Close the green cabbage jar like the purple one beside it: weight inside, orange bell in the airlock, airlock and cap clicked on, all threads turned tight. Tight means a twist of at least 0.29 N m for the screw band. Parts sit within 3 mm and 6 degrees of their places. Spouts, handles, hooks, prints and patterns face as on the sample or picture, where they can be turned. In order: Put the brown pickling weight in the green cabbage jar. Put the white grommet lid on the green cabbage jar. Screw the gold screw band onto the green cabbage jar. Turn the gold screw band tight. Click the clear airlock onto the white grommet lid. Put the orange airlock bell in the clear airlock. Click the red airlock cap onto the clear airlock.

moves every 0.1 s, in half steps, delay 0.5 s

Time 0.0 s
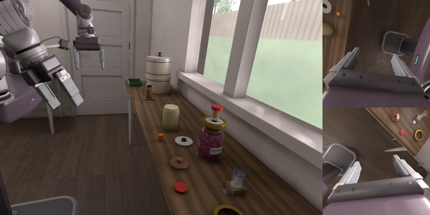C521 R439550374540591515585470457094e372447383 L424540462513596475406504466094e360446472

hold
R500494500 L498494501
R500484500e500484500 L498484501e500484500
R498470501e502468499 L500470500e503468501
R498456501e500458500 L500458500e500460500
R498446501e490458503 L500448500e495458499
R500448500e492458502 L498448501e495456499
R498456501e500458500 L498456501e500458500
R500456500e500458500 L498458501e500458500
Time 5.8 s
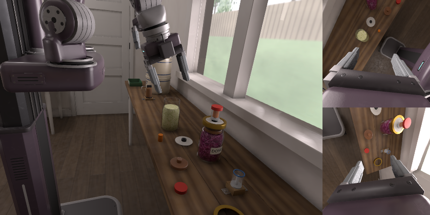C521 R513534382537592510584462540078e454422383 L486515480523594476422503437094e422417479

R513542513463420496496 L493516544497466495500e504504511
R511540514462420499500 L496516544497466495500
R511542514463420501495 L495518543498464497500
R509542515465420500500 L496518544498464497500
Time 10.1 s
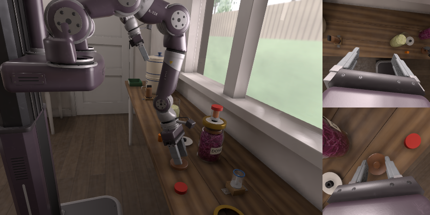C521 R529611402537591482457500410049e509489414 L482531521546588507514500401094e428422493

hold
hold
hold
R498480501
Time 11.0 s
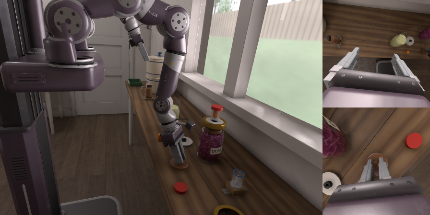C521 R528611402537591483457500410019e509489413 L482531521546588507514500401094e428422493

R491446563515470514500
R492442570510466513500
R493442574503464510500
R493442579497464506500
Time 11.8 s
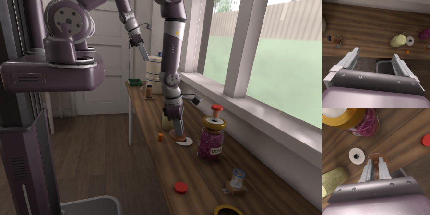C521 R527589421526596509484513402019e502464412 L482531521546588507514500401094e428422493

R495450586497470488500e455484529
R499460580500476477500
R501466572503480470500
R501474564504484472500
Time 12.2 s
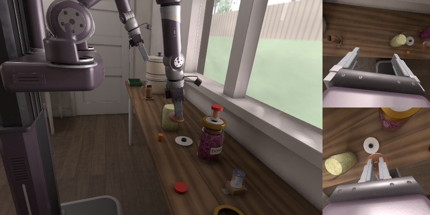C521 R526577438519598511511509401019e494455419 L482531522546588507514500401094e428422493

R500492547503490482500
R498506529502494492500
R500508516501496497500
R500504507
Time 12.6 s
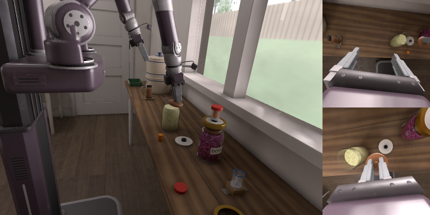C521 R525567457524596513533504406019e484451426 L482531522546588507514500401094e428422492

R498502501
R497498499
hold
hold
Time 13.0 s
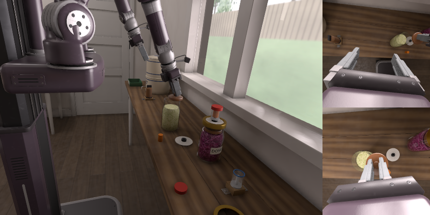C521 R526565468537591517542500409019e476456427 L482531522546588507514500401094e428422492

hold
R496498509
R493498523
R490500538
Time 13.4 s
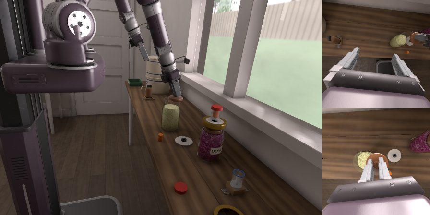C521 R526566469537591517542500409019e476457428 L482531522546588507514500401094e428422492

R486502548502498499500
R487506545
R489512537
R492516518 L498498497
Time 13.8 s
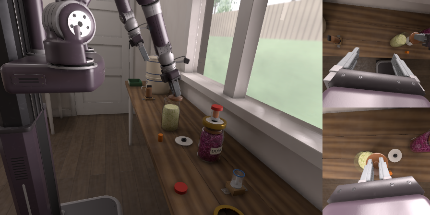C521 R525566471537591517542500409019e476457429 L482531521546588507514500401094e428422492

R496518505
R499524498
R501528497
R499532498
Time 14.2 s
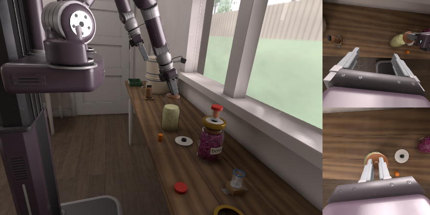C521 R523567480537591517543500410019e475460435 L482531522546588507514500401094e428422492

R499532498
R498530497
R498522497
R498512497
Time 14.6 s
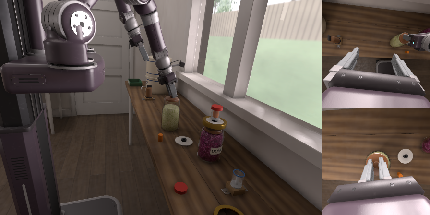C521 R523572482537591518543500410019e475464437 L482531521546588507514500401094e428422492

hold
hold
hold
R499498498
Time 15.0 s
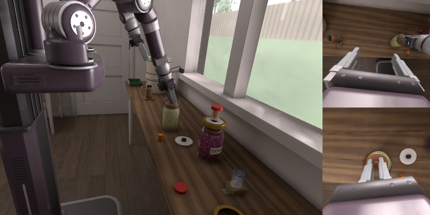C521 R523580482537591518543500410019e476471438 L482531522546588507514500401094e428422492

hold
hold
hold
R499498498500500500513
hold
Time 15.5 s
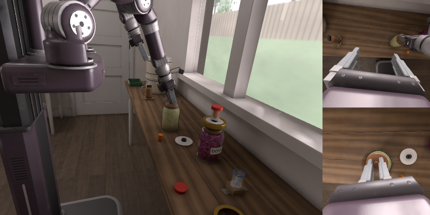C521 R523580482537591518543500410019e476472438 L482531522547588507514500401094e428422492

hold
hold
hold
R498488497
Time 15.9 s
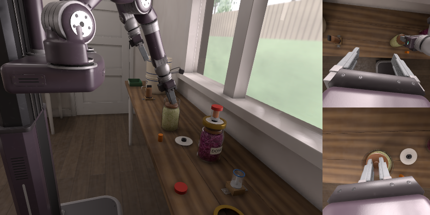C521 R523580483537591518543500410019e476472438 L482531522546588507514500401094e428422492

R499476494
R502460485500502500500
R509446472500506500500
R517452443499514498500
R528470414501520497503
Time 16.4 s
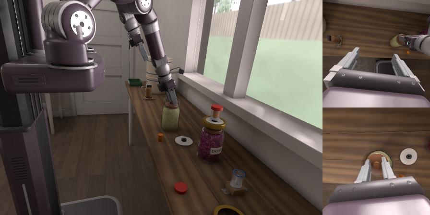C521 R523580483537591518543500410032e476472439 L482531522546588507514500401094e428422492

R533498399501524497500
R535522398501524497507
R531548412501522497500
R524570427498520497505
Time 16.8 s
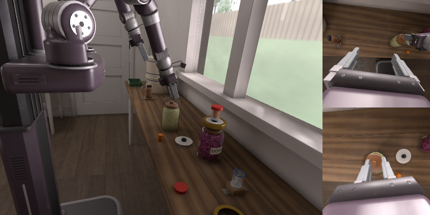C521 R524571478538591517540500408032e476464436 L482531522546588506514500401094e428422492

R518588445498516497500
R513598462500510496506
R506602475500508496500
R502596485
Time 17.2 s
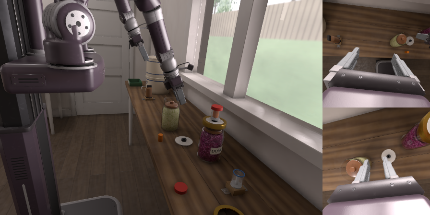C521 R532572458542590511524501403039e477463425 L482531521546588506514500401094e428422492

R499576491501502497500
R497554495
R497530499
R497512499
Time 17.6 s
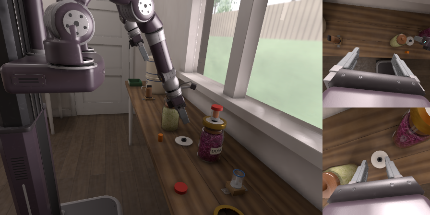C521 R535592447544589506514500401050e480479420 L482531522547588507514500401094e428422492

hold
hold
hold
R506508499502500499500
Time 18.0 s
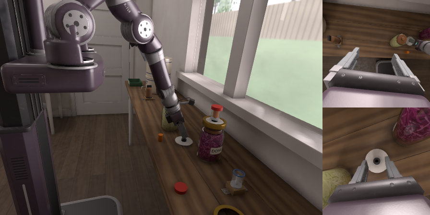C521 R536607446545589505512499401050e480496420 L482531521546588507514500401094e428422492

R512518500
R512524500501500497500
R509522499
R504514500
hold
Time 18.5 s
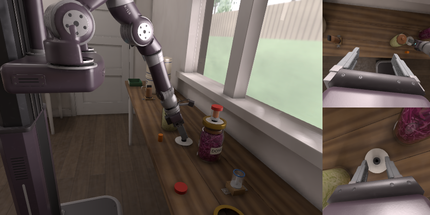C521 R536607446546589505512499401050e480498420 L482531521546588507514500401094e428422492

R497500499
R496500498501500502460
R499500498501500502460
R499500498502500499460
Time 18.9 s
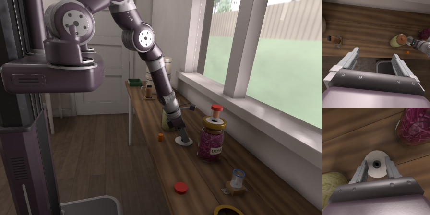C521 R538612446547588506512500401050e481503420 L482531522546588507514500401094e428422492

R499500498502500499477
hold
hold
hold
